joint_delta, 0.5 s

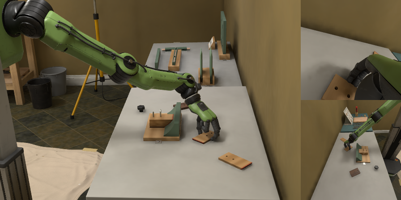R joints 28 43 30 -69 95, 365 -675 14, 0 0 -100, -50 -86 0, 52, tips 15 10 125, 24 77 125, 6 78 125, -10 40 60. Torso joints 827. Base. Camera -1128 -934 771, 88 29 -37, 29 -96 -5

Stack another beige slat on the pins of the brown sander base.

R499499501499500485t500509500i500495499m500496499r500501497 T547 B500500500
